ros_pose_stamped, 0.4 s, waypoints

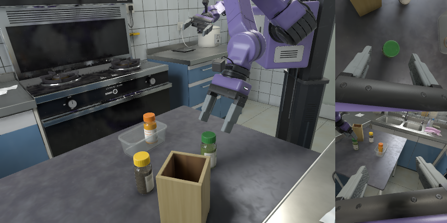R 410 -21 1069, 45 85 -27, 88 -37 31, 94. L 374 558 868, 40 30 -87, 61 -79 0, 75. Camera 439 1091 1138, 10 -91 -40, -99 -8 -7
right_pose: {position: {x: 0.4098, y: -0.0210, z: 1.0686}, orientation: {x: -0.608, y: -0.514, z: -0.562, w: 0.224}}
right_gripper: {position: 0.0940}
left_pose: {position: {x: 0.3738, y: 0.5580, z: 0.8683}, orientation: {x: -0.915, y: -0.309, z: -0.245, w: 0.083}}
left_gripper: {position: 0.0755}

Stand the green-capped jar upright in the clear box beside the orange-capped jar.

right_pose: {position: {x: 0.4097, y: -0.0209, z: 1.0688}, orientation: {x: -0.608, y: -0.514, z: -0.562, w: 0.224}}
left_pose: {position: {x: 0.3902, y: 0.5707, z: 0.8319}, orientation: {x: -0.915, y: -0.309, z: -0.245, w: 0.084}}
